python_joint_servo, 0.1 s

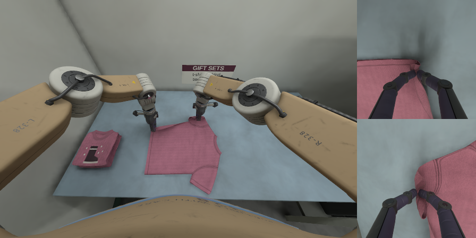R joints 84 -14 -139 29 -49 25 -29, 554 -115 58, 21 0 -98, -98 0 -21, 0, tips 0 -6 146, 0 10 146. L joints 87 -4 -128 48 -58 21 -31, 478 139 44, 0 0 -100, 100 0 0, 0, tips 0 8 146, 0 -8 147. Torso joints 559. Base. Head 0 52. Camera 98 0 621, 61 0 -79, 0 -100 0
right.servo_j([1.469, -0.249, -2.421, 0.502, -0.862, 0.440, -0.511])
right.gripper.move(0.000)
right.move_thumb(0.000, -0.006, 0.146)
right.move_index(0.000, 0.010, 0.146)
left.servo_j([1.517, -0.063, -2.226, 0.845, -1.008, 0.362, -0.533])
left.gripper.move(0.000)
left.move_thumb(0.000, 0.008, 0.146)
left.move_index(0.000, -0.008, 0.147)
torso.move(0.559)
base.move(0.000, 0.000, 0.000)
head.move(0.001, 0.908)

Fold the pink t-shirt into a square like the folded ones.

right.servo_j([1.467, -0.253, -2.427, 0.496, -0.860, 0.446, -0.510])
right.move_thumb(0.000, 0.021, 0.130)
right.move_index(0.000, -0.027, 0.123)
left.servo_j([1.516, -0.067, -2.229, 0.837, -1.007, 0.365, -0.535])
left.move_thumb(0.000, -0.019, 0.130)
left.move_index(0.000, 0.029, 0.121)
